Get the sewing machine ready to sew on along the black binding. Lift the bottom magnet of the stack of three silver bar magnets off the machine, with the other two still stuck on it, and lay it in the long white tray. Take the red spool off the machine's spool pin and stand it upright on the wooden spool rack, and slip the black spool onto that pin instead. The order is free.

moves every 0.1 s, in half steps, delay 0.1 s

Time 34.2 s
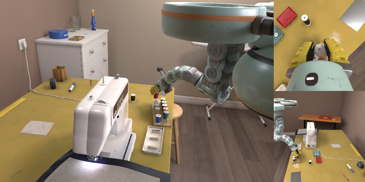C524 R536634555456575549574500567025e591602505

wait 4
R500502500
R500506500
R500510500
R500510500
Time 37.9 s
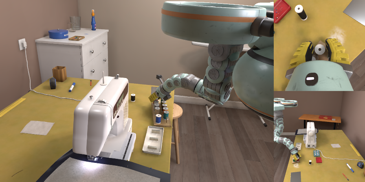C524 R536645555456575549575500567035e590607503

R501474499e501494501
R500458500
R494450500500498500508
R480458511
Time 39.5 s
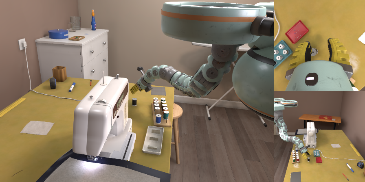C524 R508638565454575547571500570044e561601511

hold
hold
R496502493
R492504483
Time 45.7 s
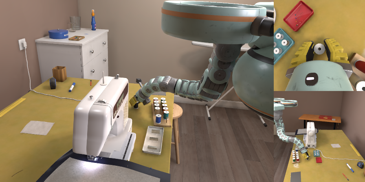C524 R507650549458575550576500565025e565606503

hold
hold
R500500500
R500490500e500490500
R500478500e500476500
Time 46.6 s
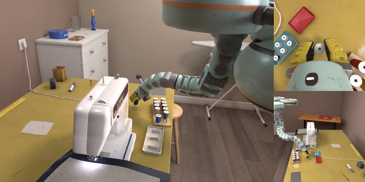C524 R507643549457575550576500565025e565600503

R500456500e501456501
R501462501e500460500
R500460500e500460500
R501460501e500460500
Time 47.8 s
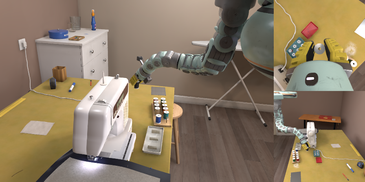C524 R507617549457575550576500565025e565574504

R500462500e499460499
R499466499e497462497
R500476500e497472497
hold
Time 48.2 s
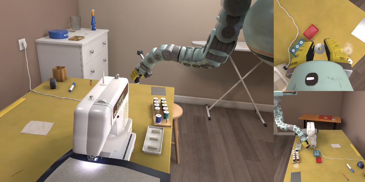C524 R507609549458575550576500565025e565566503

hold
hold
hold
hold
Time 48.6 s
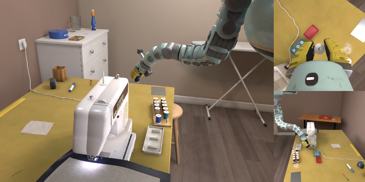C524 R507608549458575550576500565025e565564503

hold
R495492491500496500500
R488482481500490500500
R478468468499482499500
R473458457499476499500
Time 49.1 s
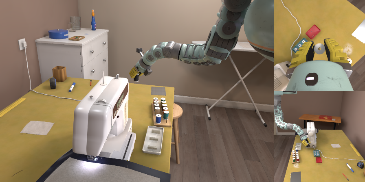C524 R505605547455575548573500568025e565564503

R464444441500470500500
R458438432500468500500
R457434428500466500500
R458434427500466500500
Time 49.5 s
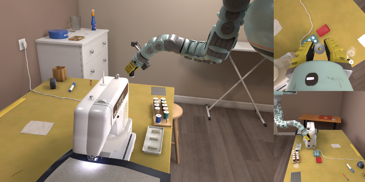C524 R498594534447575538557500582025e566559504

R460434425499464499500
R459432424497464500500
R460434422500464500500
R463438420500464500500
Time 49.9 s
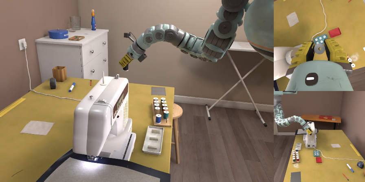C524 R490580518439576523536500593025e562552504

R463440417500464500500e458480493
R463440414499464501500e452482490
R465446413500464500500
R467450410500462500500
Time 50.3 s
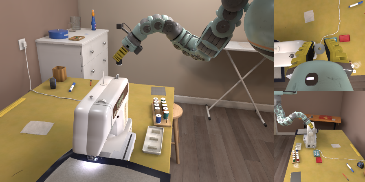C524 R483568501435575507511500599025e554548503

R468458404500462500500
R471464401500464500500e451474477
R471470399500466500500e450476470
R472474400500466500500e453476467
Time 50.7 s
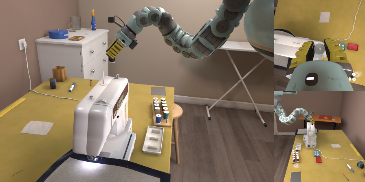C524 R477560481435576491485500599025e544543499

R472478400499466501500e456478465
R476484410499470501500
R482496432499478499500
R490506454500484500500
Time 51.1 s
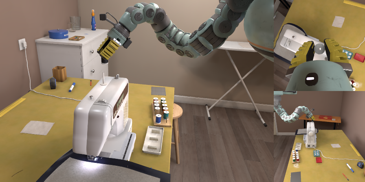C524 R472556462439575476463500593025e535539491

R495514477
R499518490
R499514499
hold
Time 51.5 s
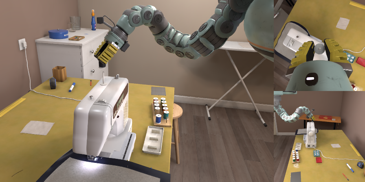C524 R471559457440575473459500591025e533541487

hold
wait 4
R501502499
R504506496
R504508496
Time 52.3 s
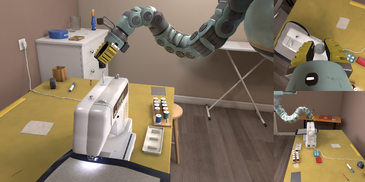C524 R471559457440575473459500591025e533541487

R503510497
R500510500
R500510500
R500510500
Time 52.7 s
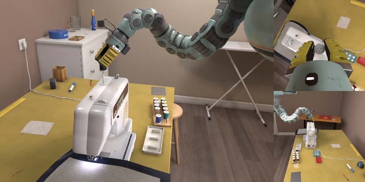C524 R472561457440575473459500591025e534542487

R500510500
R500510500
R500512500
R500512500
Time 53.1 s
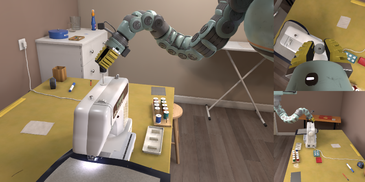C524 R472563457440575473459500591025e535544487

R500512500
R500512500
R500512500
R500512500
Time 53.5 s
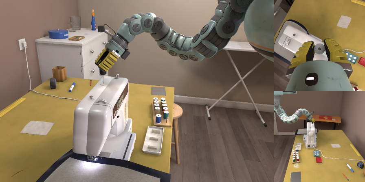C524 R472566456440575473459500591025e536545487

R500512500
R500512500
R500510500
R500510500
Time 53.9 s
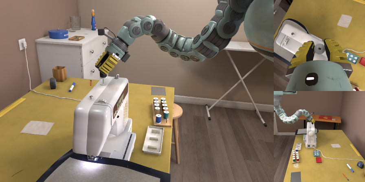C524 R472569456440575473459500591025e537547487

R500510500
R500512500
R500512500
R500512500
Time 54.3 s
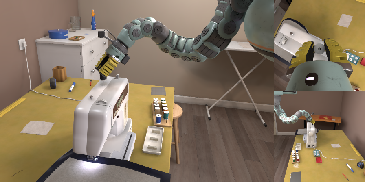C524 R472571456440575473459500591025e537548486

R500512500
R500512500
R500512500
R501510499
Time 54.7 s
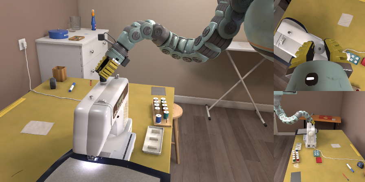C524 R472573457440575473459500591025e538549486

hold
hold
R500498500500498500518
hold
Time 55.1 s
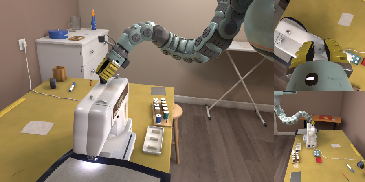C524 R472575456440575473459500591025e538550486

hold
hold
hold
hold
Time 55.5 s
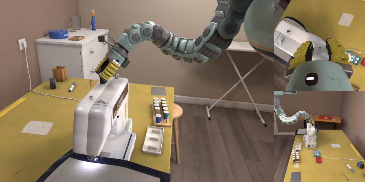C524 R472574456440575473458500591039e538550486

hold
R500494500
R503484503
R510468505
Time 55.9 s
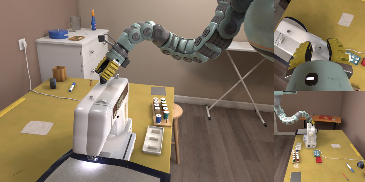C524 R472574456440575473458500591041e538549486

R515458508500502500540
R531454515499502499540
R546454523500500500540
R556458527500500500540
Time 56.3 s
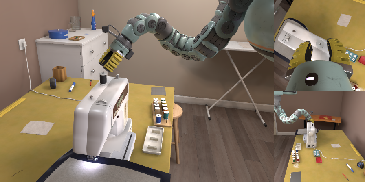C524 R477565459440575473459500591045e539545490

R554462526500500500537e534470539
R543472520e530472532
R529484514500498497500e522478523
R514494506
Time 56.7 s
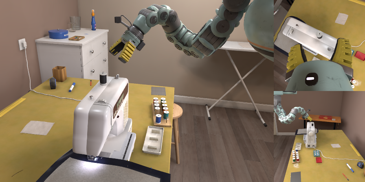C524 R487558463439575473459499591078e546539498

hold
R501500499
hold
hold
